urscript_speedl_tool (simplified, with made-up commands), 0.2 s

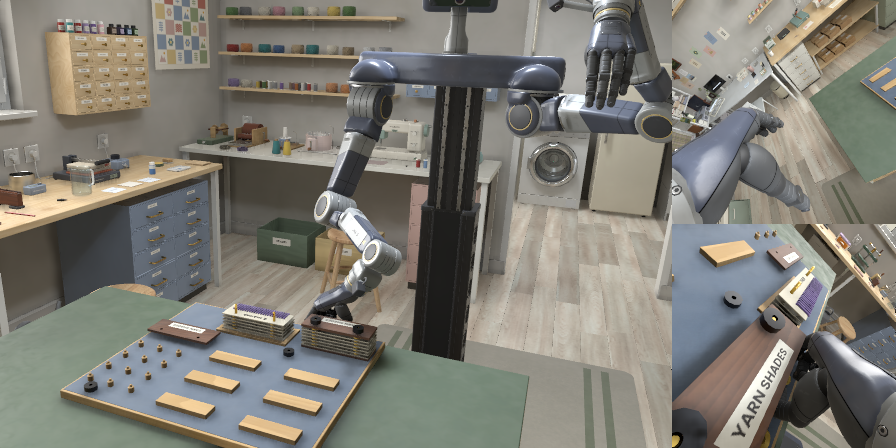R 1 647 1229, 0 100 0, -96 0 27, 14, tips 17 27 106, 17 67 107, 6 43 75, -10 40 66, -21 39 60. L 463 70 1059, 0 100 0, 36 0 93, 96, tips 15 12 123, 21 -106 124, 4 -106 125, -13 -107 122, -28 -104 102. Base. Camera 1482, 1 29 96, 100 -3 0

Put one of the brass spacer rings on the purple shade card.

right: speedl(in_tool([0.000, 0.000, 0.000, 0.00, 0.00, 0.00]), a=5)
right: rq_move(232)
right: set_thumb([-0.001, 0.024, -0.002])
right: set_index([0.000, -0.018, 0.002])
right: set_middle([0.000, 0.000, 0.000])
right: set_ring([0.000, 0.000, 0.000])
right: set_little([0.000, 0.000, 0.000])
left: speedl(in_tool([0.000, 0.000, 0.000, 0.00, 0.00, 0.00]), a=5)
left: rq_move(0)
left: set_thumb([0.000, 0.000, 0.000])
left: set_index([0.000, 0.000, 0.000])
left: set_middle([0.000, 0.000, 0.000])
left: set_ring([0.000, 0.000, 0.000])
left: set_little([0.000, 0.000, 0.000])
set_base([0.000, 0.000, 0.00])
